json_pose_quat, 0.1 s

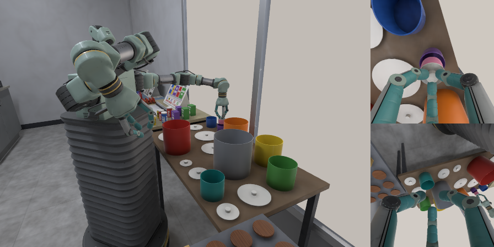R 429 -310 364, 17 47 -87, -14 88 45, 28, tips 0 -22 146, 19 11 147, -19 11 147. L 497 607 116, 1 0 -100, 59 81 1, 14, tips 0 15 145, 13 -8 145, -13 -8 146. Base. Camera 772 -801 589, -35 87 -34, 93 36 -3
{"right": {"position": [0.429, -0.310, 0.364], "rotation": [0.100, -0.047, 0.965, 0.240], "gripper": 0.028, "thumb": [0.000, -0.022, 0.146], "index": [0.019, 0.011, 0.147], "middle": [-0.019, 0.011, 0.147]}, "left": {"position": [0.497, 0.607, 0.116], "rotation": [0.003, 0.309, 0.951, 0.002], "gripper": 0.014, "thumb": [0.000, 0.015, 0.145], "index": [0.013, -0.008, 0.145], "middle": [-0.013, -0.008, 0.146]}, "base": [0.000, 0.000, 0.000]}

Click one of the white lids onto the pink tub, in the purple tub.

{"right": {"gripper": 0.029}, "left": {"position": [0.497, 0.607, 0.107], "rotation": [0.005, 0.309, 0.951, -0.002], "gripper": 0.017, "thumb": [0.000, -0.009, 0.131], "index": [-0.017, 0.010, 0.121], "middle": [0.017, 0.011, 0.121]}}
